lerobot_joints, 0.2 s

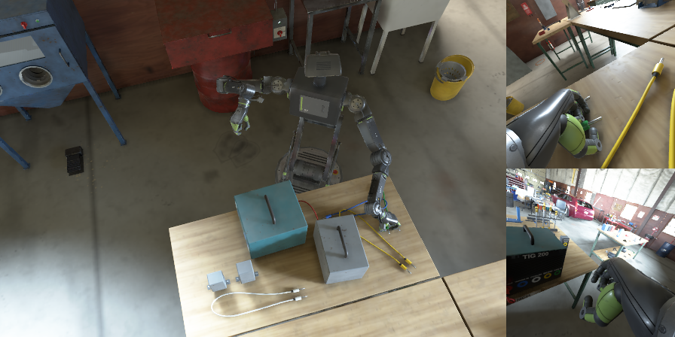R joints 52 78 -11 137 71 -89 72, 403 -301 338, 34 24 -91, 91 -34 25, 16, tips 17 25 106, 17 68 107, 6 44 74, -10 40 66, -22 39 59. L joints 51 41 -40 53 15 -95 124, 543 561 -4, 23 14 -96, 50 -87 0, 18, tips 17 -24 107, 17 -70 108, 6 -43 74, -10 -40 66, -21 -39 60. Torso joints 446. Base. Camera 1492 265 2040, -46 -22 -86, -35 94 -6
{"right_j1.pos": 51.6, "right_j2.pos": 78.4, "right_j3.pos": -10.7, "right_j4.pos": 136.8, "right_j5.pos": 71.3, "right_j6.pos": -89.4, "right_j7.pos": 72.1, "right_grip.pos": 16, "right_thumb_x.pos": 17.1, "right_thumb_y.pos": 25.3, "right_thumb_z.pos": 106.2, "right_index_x.pos": 17.3, "right_index_y.pos": 67.9, "right_index_z.pos": 107.4, "right_middle_x.pos": 6.0, "right_middle_y.pos": 44.0, "right_middle_z.pos": 74.4, "right_ring_x.pos": -9.7, "right_ring_y.pos": 40.0, "right_ring_z.pos": 66.2, "right_little_x.pos": -21.5, "right_little_y.pos": 39.0, "right_little_z.pos": 59.3, "left_j1.pos": 51.0, "left_j2.pos": 41.0, "left_j3.pos": -40.1, "left_j4.pos": 52.9, "left_j5.pos": 15.4, "left_j6.pos": -95.0, "left_j7.pos": 123.5, "left_grip.pos": 19, "left_thumb_x.pos": 17.3, "left_thumb_y.pos": -23.9, "left_thumb_z.pos": 106.6, "left_index_x.pos": 17.5, "left_index_y.pos": -70.0, "left_index_z.pos": 107.9, "left_middle_x.pos": 6.1, "left_middle_y.pos": -43.5, "left_middle_z.pos": 74.5, "left_ring_x.pos": -9.7, "left_ring_y.pos": -40.1, "left_ring_z.pos": 66.5, "left_little_x.pos": -20.9, "left_little_y.pos": -39.3, "left_little_z.pos": 59.8, "t1.pos": 445.9, "forward.pos": 0.0, "left.pos": 0.0, "turn_left.pos": 0.0}

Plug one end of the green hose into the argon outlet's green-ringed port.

{"right_j1.pos": 51.7, "right_j2.pos": 78.4, "right_j3.pos": -10.7, "right_j4.pos": 136.8, "right_j5.pos": 71.2, "right_j6.pos": -89.5, "right_j7.pos": 72.1, "right_grip.pos": 16, "right_thumb_x.pos": 17.4, "right_thumb_y.pos": 25.1, "right_thumb_z.pos": 107.0, "right_index_x.pos": 17.5, "right_index_y.pos": 68.6, "right_index_z.pos": 107.5, "right_middle_x.pos": 6.0, "right_middle_y.pos": 44.3, "right_middle_z.pos": 75.0, "right_ring_x.pos": -9.7, "right_ring_y.pos": 40.0, "right_ring_z.pos": 66.0, "right_little_x.pos": -21.4, "right_little_y.pos": 38.9, "right_little_z.pos": 59.2, "left_j1.pos": 48.8, "left_j2.pos": 43.7, "left_j3.pos": -41.6, "left_j4.pos": 58.8, "left_j5.pos": 18.1, "left_j6.pos": -97.4, "left_j7.pos": 126.2, "left_grip.pos": 19, "left_thumb_x.pos": 17.1, "left_thumb_y.pos": -23.8, "left_thumb_z.pos": 106.7, "left_index_x.pos": 16.5, "left_index_y.pos": -70.0, "left_index_z.pos": 107.9, "left_middle_x.pos": 6.4, "left_middle_y.pos": -43.5, "left_middle_z.pos": 74.9, "left_ring_x.pos": -9.8, "left_ring_y.pos": -40.9, "left_ring_z.pos": 66.0, "left_little_x.pos": -21.5, "left_little_y.pos": -39.3, "left_little_z.pos": 59.7, "t1.pos": 445.9, "forward.pos": 0.2, "left.pos": 0.0, "turn_left.pos": 0.0}
